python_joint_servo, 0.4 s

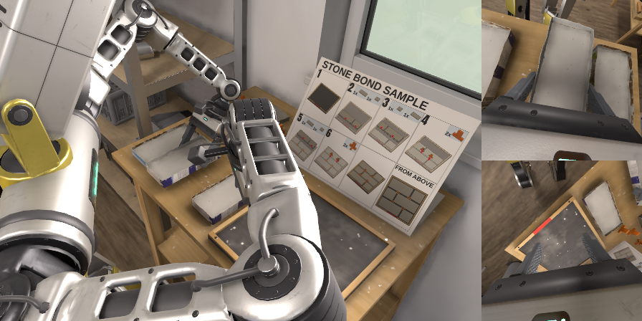R joints 114 22 -98 109 -69 76 -97, 359 0 205, 2 15 -99, -4 99 15, 77. L joints -59 122 21 95 136 -79 34, 296 352 42, -57 -29 -77, -46 89 0, 93. Torso joints 386. Base. Camera 234 -462 726, 18 73 -66, 97 -24 0
right.servo_j([1.985, 0.388, -1.702, 1.909, -1.200, 1.322, -1.699])
right.gripper.move(0.077)
left.servo_j([-1.029, 2.135, 0.367, 1.650, 2.373, -1.384, 0.595])
left.gripper.move(0.093)
torso.move(0.386)
base.move(0.000, 0.000, 0.000)

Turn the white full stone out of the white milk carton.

right.servo_j([1.745, 0.541, -1.541, 1.864, -1.255, 0.930, -2.068])
right.gripper.move(0.052)
left.servo_j([-0.533, 1.846, 0.171, 2.001, 2.124, -1.468, 0.801])
left.gripper.move(0.079)
torso.move(0.388)
